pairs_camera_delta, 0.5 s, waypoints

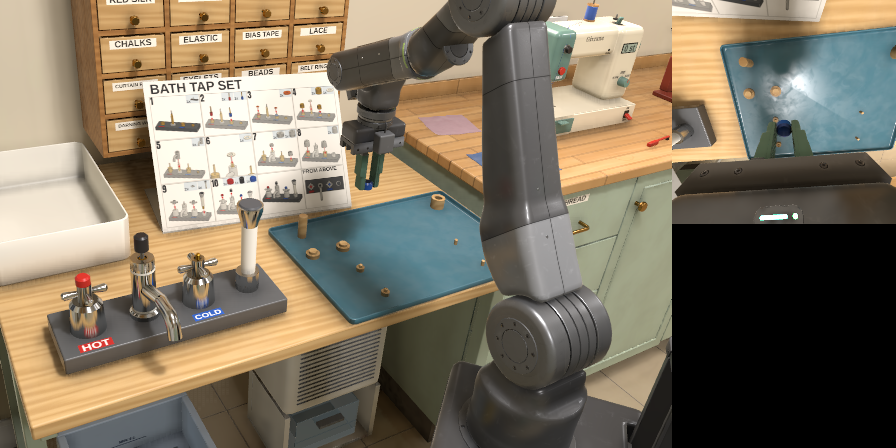R 59 -81 1313, -9 85 51, 85 -20 48, 21. Camera 760, 9 -86 -51

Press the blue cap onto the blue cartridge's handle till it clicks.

position x=-139 y=+3 z=-136 rotation rx=-0.3 ry=-0.2 rz=+0.2 grip=-21
